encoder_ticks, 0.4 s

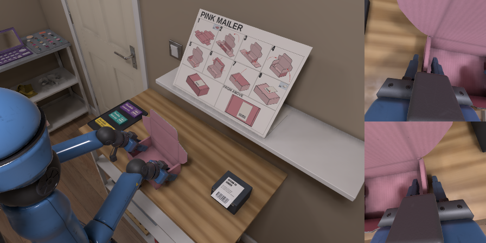R joints -23 -9 102 -21 -57 33, 503 -112 887, 65 -5 -76, -8 -100 0, 36. L joints -19 -7 101 -11 -54 17, 519 97 889, 65 -7 -76, -10 -99 0, 36. Torso joints 778. Base. Camera 86 -590 1808, 52 50 -70, 69 -72 0
1791,1948,3206,1812,1395,2420,36,1826,1967,3192,1923,1434,2241,36,778,0,0,2048

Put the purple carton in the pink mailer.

1816,1935,3389,1900,1176,2189,56,1897,1959,3364,2010,1191,1987,76,778,0,0,2048
